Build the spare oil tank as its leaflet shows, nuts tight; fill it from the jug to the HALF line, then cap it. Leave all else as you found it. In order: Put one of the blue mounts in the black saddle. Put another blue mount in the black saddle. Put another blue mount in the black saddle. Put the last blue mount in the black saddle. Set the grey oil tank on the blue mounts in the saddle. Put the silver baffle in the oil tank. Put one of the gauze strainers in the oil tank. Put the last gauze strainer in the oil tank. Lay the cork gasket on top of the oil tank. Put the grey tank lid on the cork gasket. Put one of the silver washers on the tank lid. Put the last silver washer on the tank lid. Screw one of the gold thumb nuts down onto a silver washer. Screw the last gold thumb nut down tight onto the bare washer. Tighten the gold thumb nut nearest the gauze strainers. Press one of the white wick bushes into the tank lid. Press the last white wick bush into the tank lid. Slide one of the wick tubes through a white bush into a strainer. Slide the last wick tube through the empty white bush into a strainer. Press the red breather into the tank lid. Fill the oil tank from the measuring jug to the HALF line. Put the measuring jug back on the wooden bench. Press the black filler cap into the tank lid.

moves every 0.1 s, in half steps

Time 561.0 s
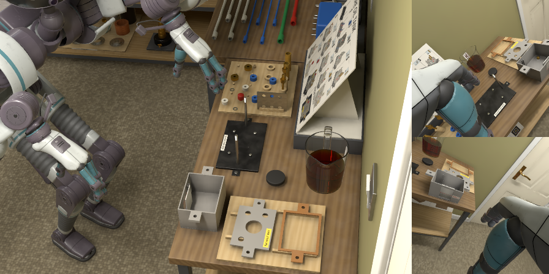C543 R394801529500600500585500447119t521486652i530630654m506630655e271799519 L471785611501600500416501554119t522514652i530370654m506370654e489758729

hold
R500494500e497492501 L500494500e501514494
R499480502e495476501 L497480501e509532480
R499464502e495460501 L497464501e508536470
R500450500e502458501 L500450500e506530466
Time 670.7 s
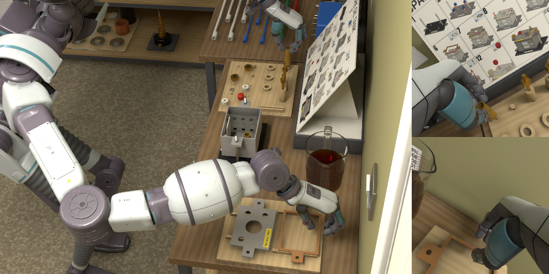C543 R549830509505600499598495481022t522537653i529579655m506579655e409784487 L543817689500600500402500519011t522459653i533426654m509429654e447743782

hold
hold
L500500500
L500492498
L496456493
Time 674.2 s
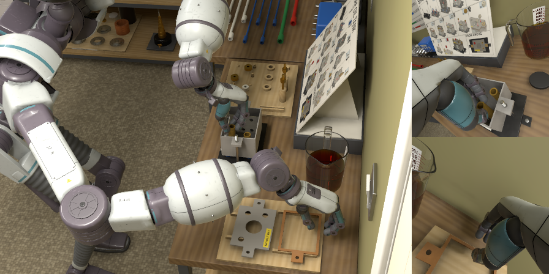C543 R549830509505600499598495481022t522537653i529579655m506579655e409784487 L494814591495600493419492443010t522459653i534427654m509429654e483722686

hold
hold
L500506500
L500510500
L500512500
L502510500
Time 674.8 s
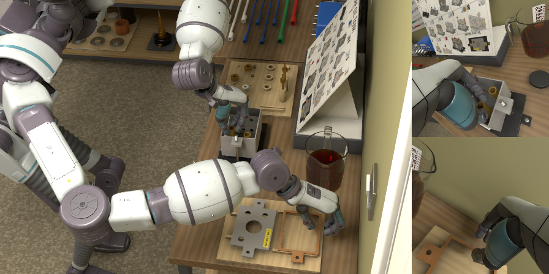C543 R549830509505600499598495481022t522537653i529579655m506579655e409784487 L494816591495600493419492443010t522459653i534427654m509429654e483723686

L502510500
L500510500
L500510500
L500510500
Lt502486496
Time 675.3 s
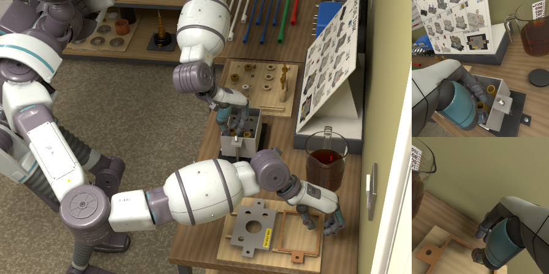C543 R549830509505600499598495481022t522537653i529579655m506579655e409784487 L495818591495600493419492443010t522459653i534427654m509429654e484724685

hold
hold
Lt501489497i498506498m500505498
Lt500496499i499502499m500502499
Lt500501500i501500500m500499500
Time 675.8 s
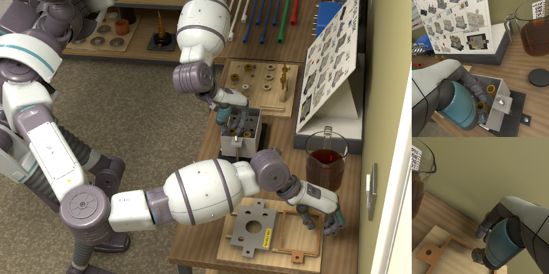C543 R549830509505600499598495481022t522537653i529579655m506579655e409784487 L495818591495600493418492443012t522459653i534426654m509429654e484725685

Li501500500
Lt500501500i500499500m500499500
Lm500499500
Lt500503500i499497500m500497500
Lt500503500i500496500m500496500
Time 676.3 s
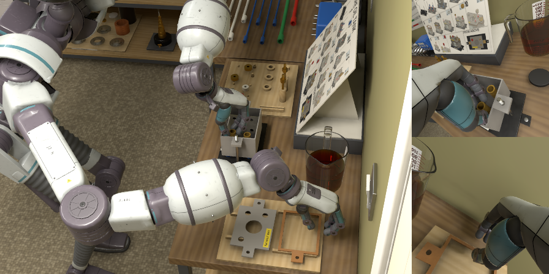C543 R549830509505600499598495481022t522537653i529579655m506579655e409784487 L495818591495600493419492443017t522462653i534424654m509425654e484725685

Lt500504500i500497500
Lt500503500i500499500m500499500
hold
hold
Lt501503500
hold
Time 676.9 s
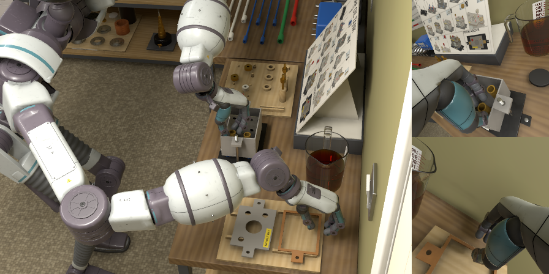C543 R549830509505600499598495481022t522537653i529579655m506579655e409784487 L495818591495600493418492443020t521463652i534422654m509424654e484724686

hold
hold
hold
Lt501502501
hold
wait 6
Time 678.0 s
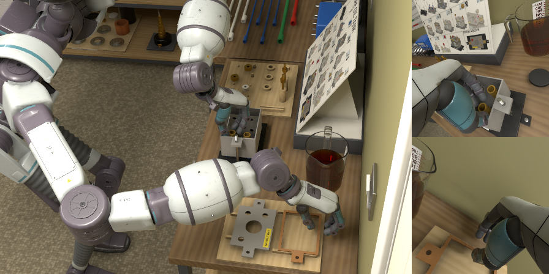C543 R549830509505600499598495481022t522537653i529579655m506579655e409784487 L495818591495600493418492443021t522464652i534422654m509424654e484724686

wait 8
Lt501502501
hold
hold
L500494500
L499458506
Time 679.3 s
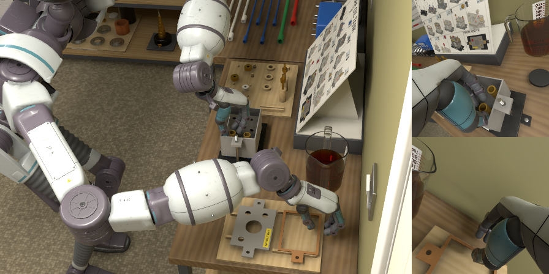C543 R549831509505600499598495481022t522537653i529579655m506579655e409784487 L495817591495600493418492443021t522464653i534422654m509424654e484724686

L503420520502502500500t501504501i500499500m500499500e485454534
L506418552502508500500t500506500i500495500m500493500e483450568
L509444586502516498500t499508500i500491500m500489500e482460599
L512474608502520498500t499509499i500489500m500487500e483480621
L514490616502520498500t499510500i500488500m500488500e480492628
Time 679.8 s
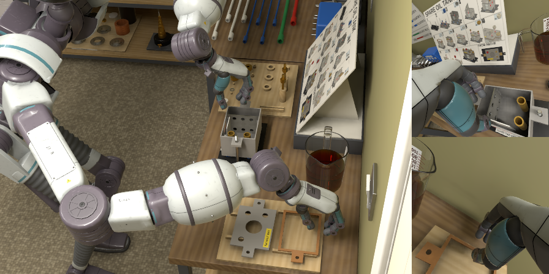C543 R549830509505600499598495481022t522537653i529579655m506579655e409784486 L496803607496600494413494451040t522473653i534413654m509413654e479715705

L514498614504518499500t499511500i500489500m500489500e478502626
L512496614504518499500t500507500e470506628
L509498613503518497500t500503500e462510632
L512498614502520498500e453514634
L512496616502520498500e444518632
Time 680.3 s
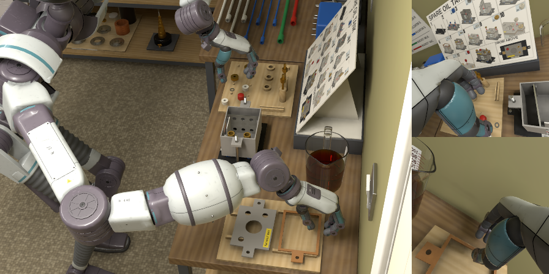C543 R549830509505600499598495481022t522537653i529579655m506579655e409784486 L499802639498600497405497468060t521483653i534403654m509402654e471717739

L512496616503518497500e439528635
L512498614503518497500e437560637
L510502608502518500500e433572628
L511516592502514500500e439556600
L507528566502510498500
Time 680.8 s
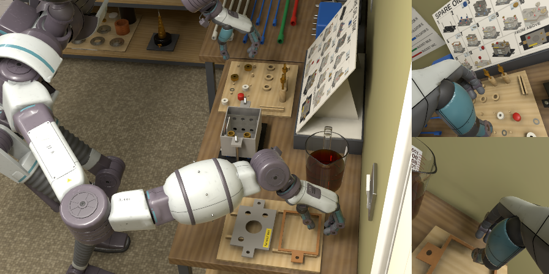C543 R549830510505600499598495481022t522537653i529579655m506579655e409784487 L502803666500600499402500483060t521483653i534403654m509402654e454729771

L504526534502506498500
L500516510
hold
hold
hold
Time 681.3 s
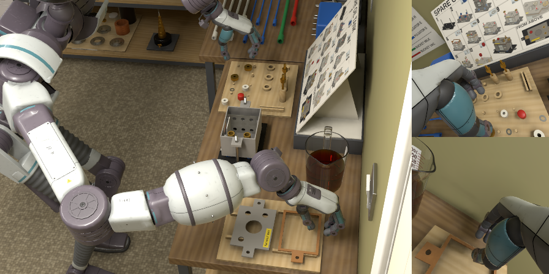C543 R549831509505600499598495481022t522537653i529579655m506579655e409784487 L502806668500600500401500484060t521483653i534403654m509402654e451733775

hold
Lt500501500i499498501m500501500
L502500500t500507501i497490502m499511496
Lt500518501i494479501m498532476
Lt500526499i492478499m499539454
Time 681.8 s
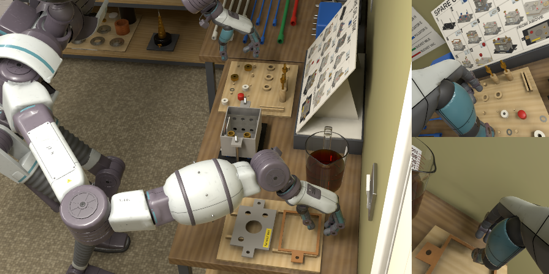C543 R549830509505600499598495481022t522537653i529579655m506579655e409784487 L502806668500600500401500484069t521496655i529386656m507427638e451733775

Lt501523497i493480496m501528450
Li494489497m502511466
Lm501501486
Lt500502500m500500495
hold
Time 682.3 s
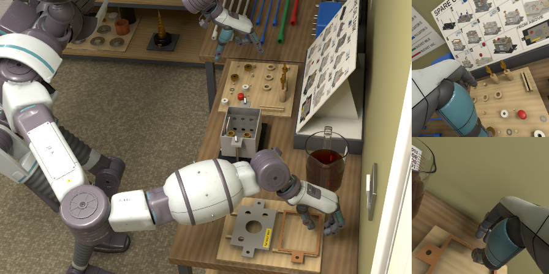C543 R549830509505600499598495481022t522537653i529579655m506579655e409784487 L502806668500600500401500484086t522514652i522371653m508445594e451733775

Lt499495502i499505502
Lt500496501i500503501
Li500502501
hold
hold
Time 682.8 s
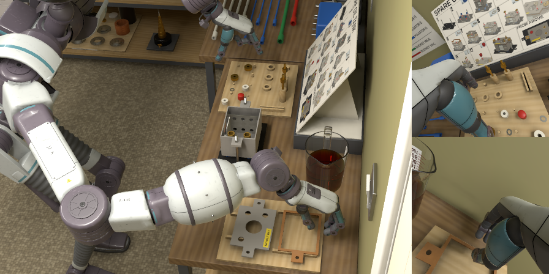C543 R549830509505600499598495481022t522537653i529579655m506579655e409784487 L502806668500600500401500484080t522510653i522374654m508445593e451733775

hold
R500518500
R500534500500502500500
R500540498
R500528498
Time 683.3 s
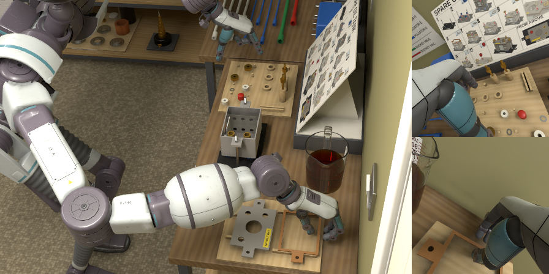C543 R549836509505600499598495480022t522537653i529579655m506579655e409786487 L502806668500600500401500484080t522510653i522374654m508445593e451733775

R500516500
R500510500
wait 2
Rt500500501
hold
R500506500
R500504500
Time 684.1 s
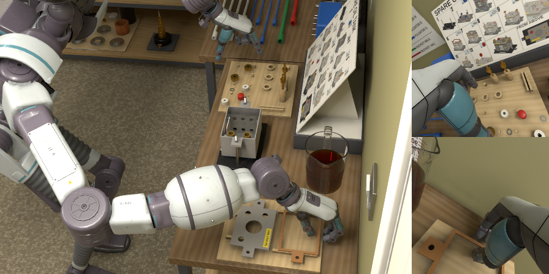C543 R549837509505600499598495480021t521538653i529579655m506579655e409787487 L502806668500600500401500484080t522510653i522374654m508445593e451733775

R500502500t500502500i500498500m500498500
Rt500505500i500495500m500495500
Rt500506500i500495500m500495500
Rt500506500i500495500m500495500
Rt500506500i500495500m500495500
Rt500506500i500494500m500495500
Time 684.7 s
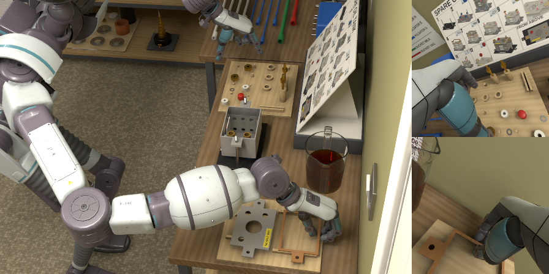C543 R549837509505600499598495480008t521544654i529572655m506572655e409787487 L502806668500600500401500484080t522510653i522374654m508445593e451733775

Rt500506500i500494500m500495500
Rt500501500m500499500
Rt501508497i500496498m500498498
Rt501514495i500493497m500496498
R500498500t502519493i500490495m500495497
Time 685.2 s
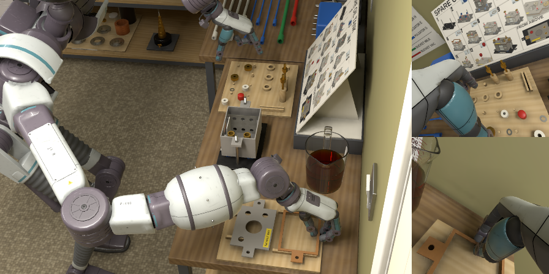C543 R549837509505600499598495480003t521546654i530569655m506570654e408787487 L502806668500600500401500484080t522510653i522374654m508445593e451733775

R500478500
R502460500i500489496m500494497
R502460500
R500476500
R500490500
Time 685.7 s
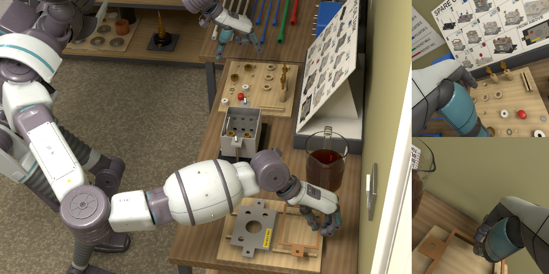C543 R549831509505600499598495480002t522548653i530569655m505570654e409784487 L502806668500600500401500484080t522510653i522374654m508445593e451733775

R500496500
R500498500
hold
hold
hold
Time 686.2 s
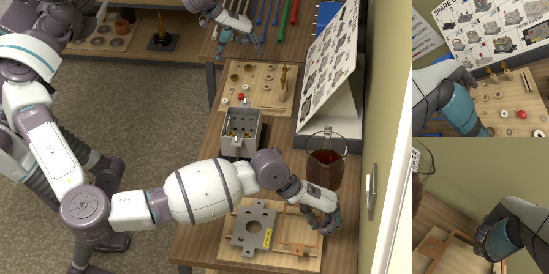C543 R549830509505600499598495480002t522548653i530569655m505570654e409784487 L502806668500600500401500484080t522510653i522374654m508445593e451733775

R500456500 Lt500496501i500504501
R498412502 Lt500492501i500508501
R495384513 Lt500490500i500510500
R486396530 Lt500489500i500510500
R476420559 Lt500490500i500510500
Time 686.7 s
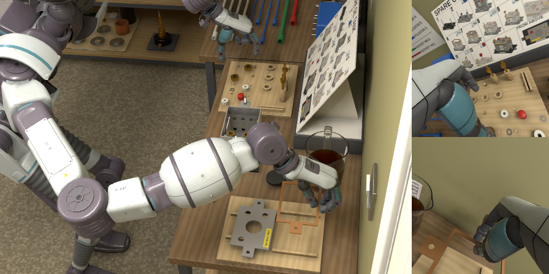C543 R548808513506600499598494480002t522548653i530569655m505570654e410777486 L502806668500600500401500484061t522497653i522387655m508445593e451733775

R468450583 Lt499490500i499510500
R461476599 Lt500491497i500511494
R460486603e504490501 Lt501490491i501510488
R458492604 Lt502490486i503509485
R457492606 Lt502491485i503508487
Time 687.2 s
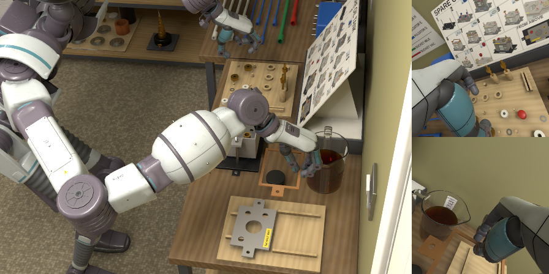C543 R538803536506600499598494480002t522548653i530569655m505570654e410774486 L502806668500600500401500484037t523482645i523404643m508445593e451733775

R457494606 Lt501494488i502509492
R457494606500498502500i499488496 Lt500493494i501509497
R458492604 Lt500491497i501509499
R458492604 Lt500491499i500505500
R459492606 Lt500493500i500505500
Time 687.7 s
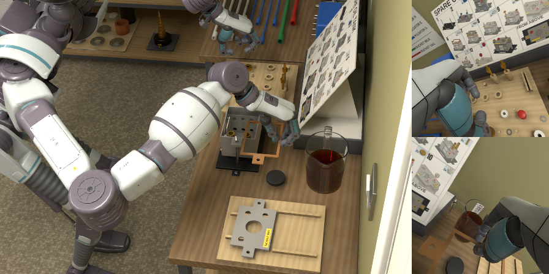C543 R526800565505600499598494481002t521547653i530569655m505570654e416774490 L502806668500600500401500484016t524468633i526418635m508446593e451733775

R457492606 Lt500494500i500505500
R457490606 Lt501500500i500501500
R458494604 Lt501501499i501503499m500500498
R461502599 Lt500502500i500501500m500500499
R465516588 Lt500498500
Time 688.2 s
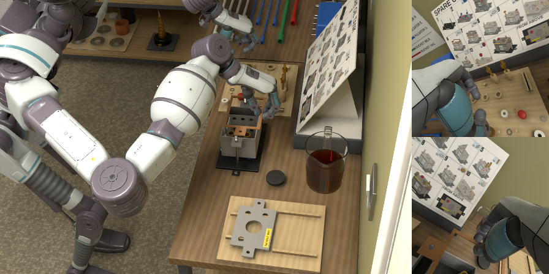C543 R515799591505600499598495481002t521547653i530569655m505570654e428775498 L502806668500600500401500484012t524466633i526422635m508446592e452733775

R476532559 Lt500496500m500500501
R488544529 Lt500498500
R496538509 Lt500497499i501504499m500500499
R498522500 Lt499500500i500501500m500500501
R500510498 Li500501500m500500501
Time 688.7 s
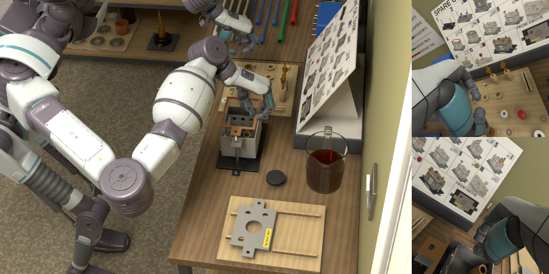C543 R513807597505600499598495481002t521547653i530569655m505570654e431779502 L502806668500600500401500484008t524463633i527423635m508446593e451733775

R500506500 Lt500499501i500499501m500500501
Li500499500
hold
hold
R500502500
R500504500502500500500t501516495i499487495m501494498
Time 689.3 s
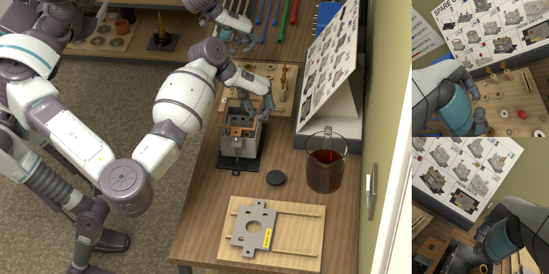C543 R513808597505600499598495481002t521547653i530569655m505570654e431779502 L502806668500600500401500484007t524461633i526422635m508446593e451733775

R502506500
R502506500
R502510500
R500512500
R500516500
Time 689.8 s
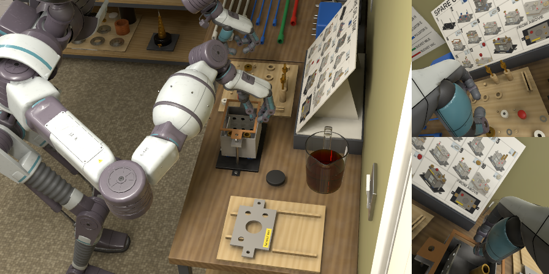C543 R513810597505600500598495481002t521547654i530568655m506570655e430780502 L502806668500600500401500484007t524461633i526422635m508446593e451733775

R500520500
R500526500
R500526500
R500520500t502513495i500493497m500497499
R500510500
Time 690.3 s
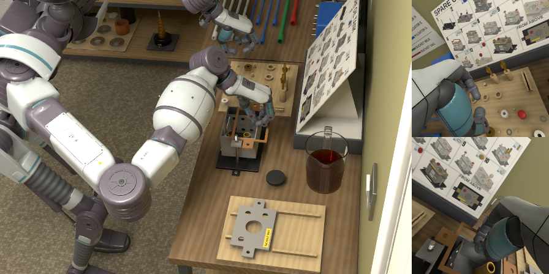C543 R513815597505600500598495481000t521552652i530565654m506564652e430783501 L502806668500600500401500484007t524461633i526422635m508446593e451733775

hold
Ri499492497
hold
hold
R500496500t502510496i500493497m500500501
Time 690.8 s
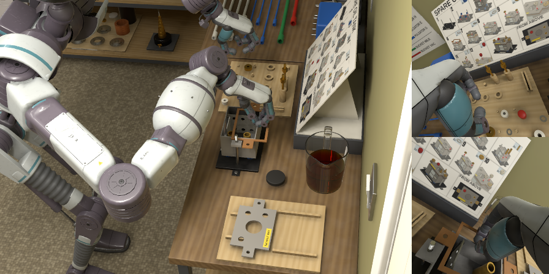C543 R513815597505600499598495481000t521553652i530566654m506564652e430783501 L502806668500600500401500484007t524461633i526422635m508446593e451733775

R502486498500500500500t501500499i500500499m500505502
R511480493500498498500t501490501i500508501m500509502
R522482489t500487501i500510501m500510501
R534488486500498500500
R538496485500496500500t500495501
